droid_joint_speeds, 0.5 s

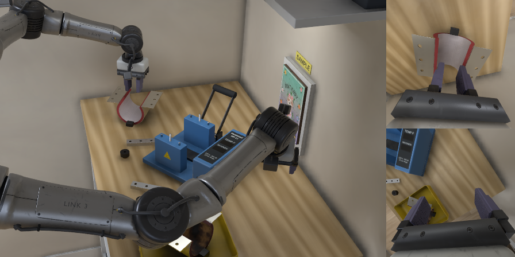R joints 70 11 -52 55 -111 79 -33, 715 -56 235, 20 44 -88, 91 -41 0, 94. L joints 67 74 -84 80 -94 74 -111, 480 579 124, 0 0 -100, -88 47 0, 28. Torso joints 522. Camera 275 -979 1003, 21 80 -56, 97 -25 2

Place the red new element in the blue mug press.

[0.00, 0.00, 0.00, 0.00, 0.00, 0.00, 0.00, 0.00, -0.16, -0.11, -0.04, -0.17, 0.02, -0.22, -0.08, 0.40, 0.001]
